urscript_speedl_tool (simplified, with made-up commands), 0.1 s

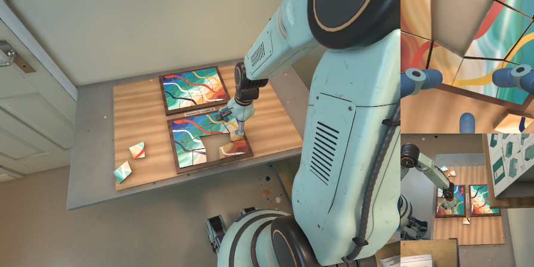R 138 616 386, 0 100 0, -4 0 100, 58, tips 0 -37 139, 32 19 139, -32 19 139. Base. Camera 685, 0 87 49, 100 0 0

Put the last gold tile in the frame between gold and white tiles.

speedl(in_tool([-0.112, 0.117, 0.001, 0.01, -0.02, -1.81]), a=5)
rq_move(150)
set_thumb([0.000, 0.000, 0.000])
set_index([0.000, 0.000, 0.000])
set_middle([0.000, 0.000, 0.000])
set_base([0.000, 0.000, 0.00])
